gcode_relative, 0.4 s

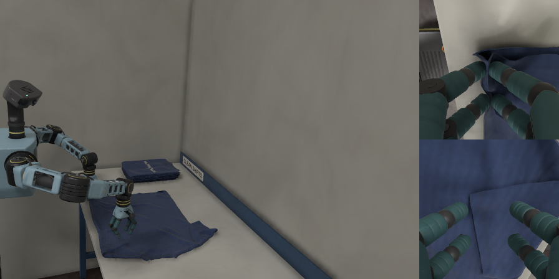R 466 -248 868, 0 0 -100, -95 -30 0, 37, tips 18 -27 131, 19 27 131, -19 27 131, -19 -27 131. L 376 240 826, 0 0 -100, 100 -3 0, 0, tips 19 6 132, 19 -9 133, -19 -5 133, -19 10 132. Base. Camera 164 -1727 1750, 41 87 -27, 91 -40 9

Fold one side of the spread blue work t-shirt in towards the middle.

T1 G91 G1 X2.6 Y21.1 Z-15.3 A-0.2 B0.2 C3.8 S37.7
T2 G91 G1 X0.0 Y0.0 Z0.0 A0.0 B0.0 C0.0 S0.2
